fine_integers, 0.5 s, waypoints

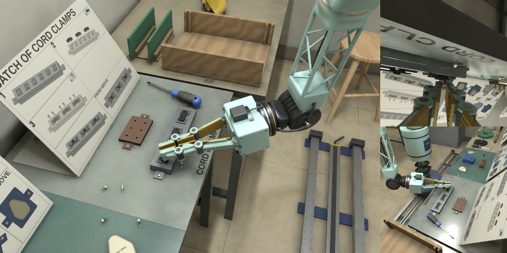R 613 -508 55, 85 49 -21, -50 86 0, 8. Camera 394 28 726, 21 -67 -71, -96 -29 0
61281,-50765,5465,-4690,17359,3774,835

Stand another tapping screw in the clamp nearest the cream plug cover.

61283,-50763,5858,-4693,17371,3776,1754
